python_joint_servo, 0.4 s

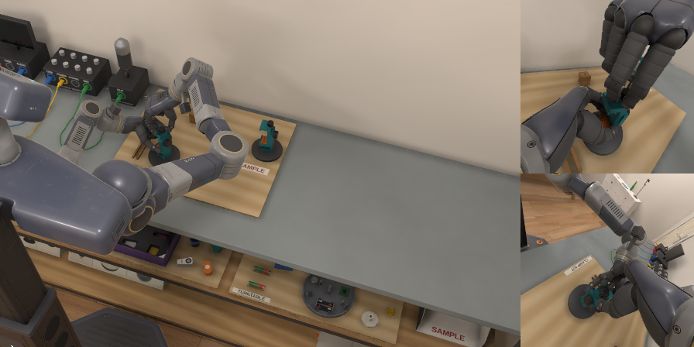R joints 23 77 -80 56 110 -83 -79, 537 -65 964, -1 0 -100, -32 95 0, 25, tips 15 27 125, 24 67 126, 6 66 126, -10 40 66, -21 39 60. L joints -44 36 60 68 29 -76 -19, 539 -58 882, -25 -75 -61, -95 32 0, 28, tips 16 -26 124, 24 -68 125, 6 -70 125, -10 -43 56, -22 -42 50. Torso joints 616. Base. Camera -529 -680 2255, 60 17 -78, 31 -95 3
right.servo_j([0.400, 1.337, -1.397, 0.975, 1.916, -1.443, -1.380])
right.gripper.move(0.025)
right.move_thumb(0.015, 0.027, 0.125)
right.move_index(0.024, 0.067, 0.126)
right.move_middle(0.006, 0.066, 0.126)
right.move_ring(-0.010, 0.040, 0.066)
right.move_little(-0.021, 0.039, 0.060)
left.servo_j([-0.762, 0.631, 1.048, 1.193, 0.512, -1.331, -0.328])
left.gripper.move(0.028)
left.move_thumb(0.016, -0.026, 0.124)
left.move_index(0.024, -0.068, 0.125)
left.move_middle(0.006, -0.070, 0.125)
left.move_ring(-0.010, -0.043, 0.056)
left.move_little(-0.022, -0.042, 0.050)
torso.move(0.616)
base.move(0.000, 0.000, 0.000)

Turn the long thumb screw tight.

right.servo_j([0.256, 1.378, -1.399, 0.758, 1.951, -1.648, -1.711])
right.move_thumb(0.016, 0.026, 0.125)
left.servo_j([-0.762, 0.630, 1.049, 1.189, 0.511, -1.328, -0.331])
left.gripper.move(0.013)
left.move_thumb(0.016, -0.047, 0.118)
left.move_index(0.023, -0.057, 0.122)
left.move_middle(0.006, -0.061, 0.123)
left.move_ring(-0.010, -0.044, 0.055)
left.move_little(-0.021, -0.041, 0.051)
